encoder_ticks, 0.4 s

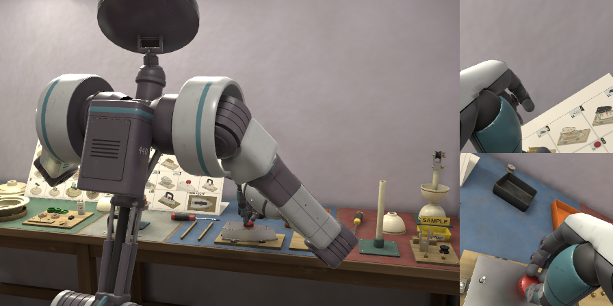R joints 52 32 -49 120 13 -99 64, 630 -84 92, -1 0 -100, 98 -20 -1, 11, tips 21 42 153, 34 74 154, 9 74 154. L joints 68 44 -32 106 26 -76 40, 845 301 343, 36 5 -93, -93 -10 -36, 39, tips 22 -17 145, 22 -99 147, 9 -54 92. Torso joints 505. Base. Camera -988 -625 677, 92 35 -20, 36 -93 0
2642,2407,1487,3413,2200,923,2779,11,21,42,153,34,74,154,9,74,154,2821,2544,1680,3252,2342,1180,2505,39,22,-17,145,22,-99,147,9,-54,92,505,0,0,2048

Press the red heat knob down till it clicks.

2635,2408,1485,3407,2193,935,2780,12,21,42,153,34,74,154,9,75,155,2822,2544,1680,3250,2342,1180,2504,39,22,-18,146,22,-98,147,9,-54,92,505,0,0,2048
